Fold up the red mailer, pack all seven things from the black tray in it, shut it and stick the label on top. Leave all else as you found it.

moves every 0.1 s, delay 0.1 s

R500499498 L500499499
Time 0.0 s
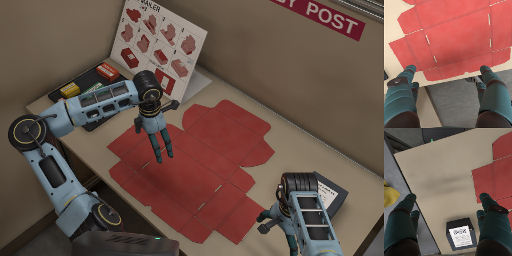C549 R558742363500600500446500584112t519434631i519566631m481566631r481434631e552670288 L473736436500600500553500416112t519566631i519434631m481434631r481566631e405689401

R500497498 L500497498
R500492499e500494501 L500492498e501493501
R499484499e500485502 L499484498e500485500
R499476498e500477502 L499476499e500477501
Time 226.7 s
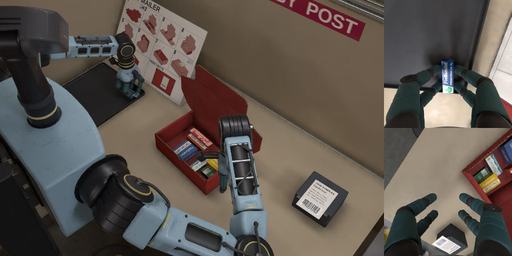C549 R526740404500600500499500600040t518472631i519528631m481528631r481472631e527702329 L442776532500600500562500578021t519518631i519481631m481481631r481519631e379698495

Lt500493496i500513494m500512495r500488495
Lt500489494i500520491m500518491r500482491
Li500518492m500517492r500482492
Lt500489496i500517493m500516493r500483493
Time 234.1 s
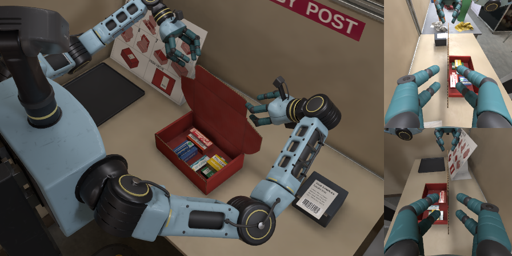C549 R547705441445556562576501565030t518477631i519523631m481523631r481477631e530699351 L500705495554556437424499435030t518523631i519477631m481477631r481523631e409700493

R483517519504501496500i500496500 L516517482504501495500t500496500i500504500m500504500r500496500
R479519522504500496500i500496500m500495499r500504499 L519519477i500503499m500503499r500497499
R481517519t500505498i500491498m500490497r500509497 L517517479t500495499i500508498m500508498r500492498
R488511512501500499500t500505500i500496500m500495500r500505500 L511511486t500496500i500504500m500504500r500496500
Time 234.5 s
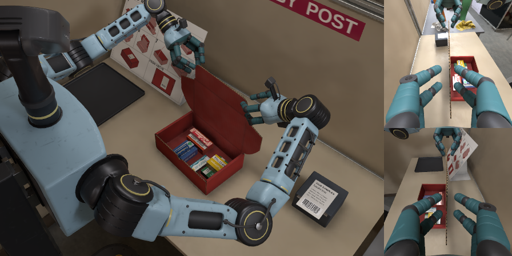C549 R542710446448556564576497565021t518482631i519519631m481518631r481482631e528702352 L505710491555556438424504435021t518519631i519481631m481481631r481519631e410704491

Ri500496501m500496501 Lt500496500
Rt500502501i500498501m500498501r500502501 Lt500497500i500502501m500502501r500498501
Rt500504501i500497501m500496501r500503501 Lt500496501i500503501m500503501r500497501
Rt500504500i500495500m500495500r500504500 Lt500496501i500504501m500504501r500496501
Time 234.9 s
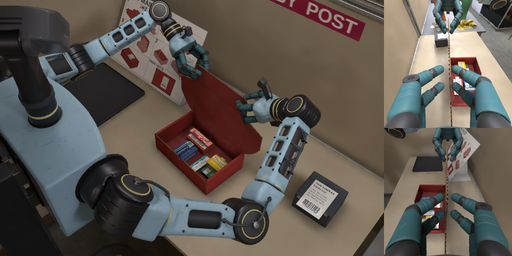C549 R540713450448556564576496565011t518486631i519514631m481512631r481487631e527704353 L508713487555556438424504436013t518514631i519485630m481485630r481515630e411705489

Rt500505500i500495500m500495500r500504500 Lt500496500i500504500m500504500r500496500
Rt500506500i500495500m500495500r500505500 Lt500494500i500505500m500505500r500495500
Ri500495500m500496500r500502500 Lt500494500i500505500m500505500r500495500
Rt500501499i500497499m500497499r500503499 Li500505500m500505500r500500499
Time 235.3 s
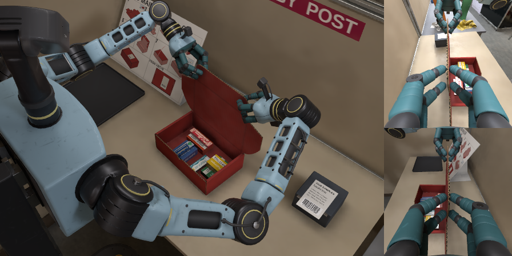C549 R540713450448556564576496565002t518491631i519509631m481508631r481490631e527704353 L508713487555556438424504435005t518510631i519489631m481489631r481511631e411705489

Rt500503498i500492496m500492496r500507497 Lt500498499i500501499m500501499r500498499
Rt500506496i500487493m500487493r500512494 Lt500496497i500507497m500505497r500493497
Rt500507496i500487493m500487493r500513494 Lt500492495i500511494m500509495r500488495
R498499499r500513494 Lt500490495i500514493m500511494r500486494
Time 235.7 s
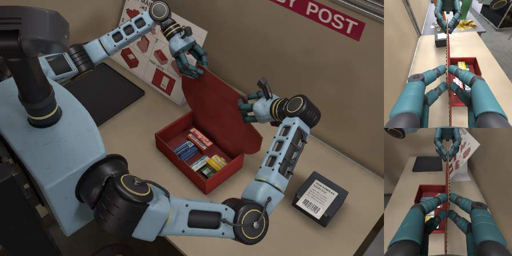C549 R540713450448556564576496565000t518493630i519508631m481506631r481491631e527704353 L508713487555556438424504435000t518507631i519491631m481493630r481509631e411705489

R497499498502500498500i500488494 L497500499502500498500t500491496m500511495
R491501492511500488500 L491501494511500487500i500513494r500488495
R484503486522500475500 L483503487522500475500
R476507479533500462500e479529433 L475507480533500462500
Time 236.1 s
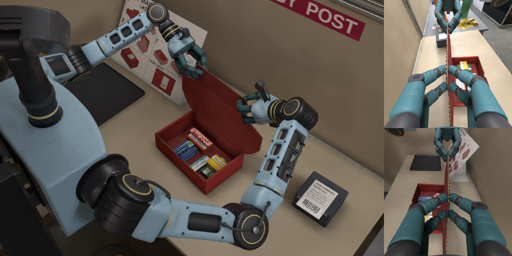C549 R539713449453555569575485564000t518493630i519508631m481506631r481491631e527705351 L507713487560555442425515436000t519506631i519492631m481494630r481508631e409707489

R473511476538500456500 L473511477538500456500
R477513480536499458500 L477513480536500458500
R484515486531499464500 L484514486531500465500e448524470
R489515491527499469500 L489515491527500469500
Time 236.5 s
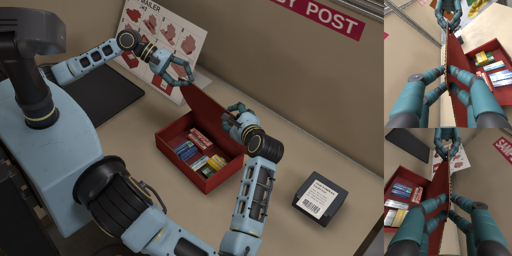C549 R530715442477539589553428545000t518494630i519509631m481505631r481491631e517715327 L498715479585538463448572455000t519505630i519491631m481494630r481508631e385719482

R491515492525500471500 L490515492526500471500
R492515493524500472500 L492515493525500472500
R494515495524500472500 L494515495524500473500
R497515497524500473500 L496515497524500473500
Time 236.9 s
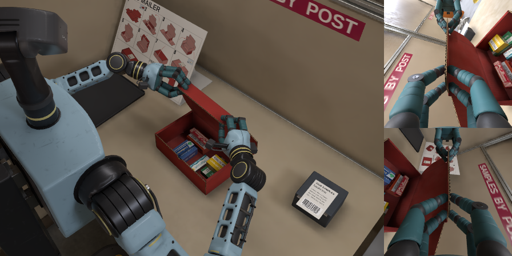C549 R527719439487516598522404518000t518494630i519508631m481506631r481492631e504723318 L495719477595516471479596482000t519505630i519491631m481493630r481507631e373726471

R498516498524500472500 L497516498524500472500
R500519499529500467500t500505498i500486494r500512494 L499518499529500467500
R501520500532501463500 L500520500532500463500
R502517501528501470500 L501516501527499469500
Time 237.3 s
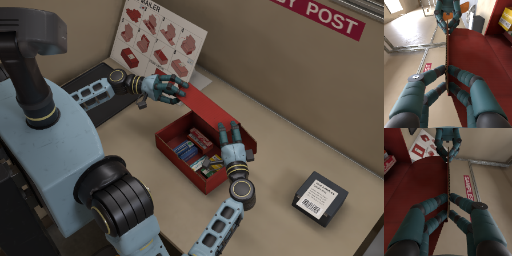C549 R527724439487489599484402487000t518494630i519508631m481506631r481492630e487734324 L495724476595489471515598513000t519505630i519491631m481493631r481507630e376735454

R502509502 L502509502t500493497i500515493
R503497502493500507500 L502496502493499507500
R503486502475500527500 L502486502476500528500
R502482502469501535500e547475454 L501481502469500536500
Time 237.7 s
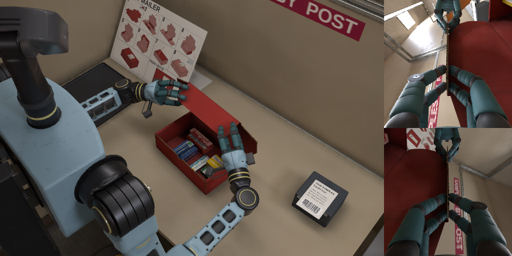C549 R527727439484476596468409472000t518493630i519507631m481507631r481493630e480738334 L496727477592476470532591527000t519506631i519492631m481492631r481506630e384738447

R503483502471501533500e555468462 L502482502471500533500m500513494r500491496
R504485504475501529500e555465475 L504485504474499529500
R505486505476500528500t500504498i500491495m500490495r500508496 L505486505475500527500t500494497i500510495m500509496r500493497
R507485506475500530500t500501500i500497499m500496499r500503499 L507485506474500529500t500498499i500503499m500503499r500497499
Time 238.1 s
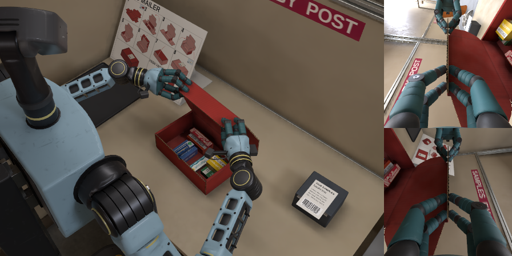C549 R529721441488509599512401511000t518493630i519507631m481507631r481492630e498728320 L497721478596509473487599490000t519506631i519492631m481492631r481507631e374730464

R508485507474500530500t500499500i500501500m500501500r500499500 L508485507474500529500t500501500i500498500m500499500r500501500
R507490505481501522500t500497500i500503500m500503500r500497500 L506489506481499522500t500503500i500496500m500497500r500503500
R503495502490501511500t500495500i500505500m500505500r500495500 Lt500505500i500495500m500495500r500505500
R500498499t500488500i500512500m500513499r500488500 Lt500514500i500488500m500487500r500513500
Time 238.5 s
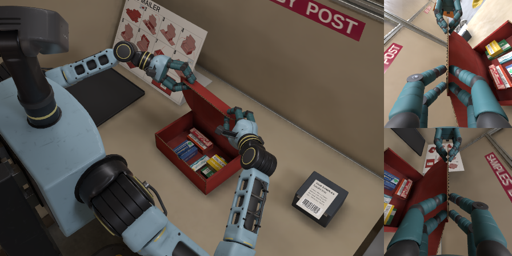C549 R532717443482531594541416535003t518491630i519510631m481509631r481490630e513717322 L500717481590530468459584464003t519508631i519489631m481490631r481509631e378721479

Rt500490500r500491500 Lt500512500i500491500m500490500r500511500
Ri500507500m500508500 L498499499t500507500i500494500m500493500
Lm500498500r500503500
R501499496500499500500t500496500i500504500m500504500r500495500 L496499501500501500500t500503500i500496500m500496500r500504500
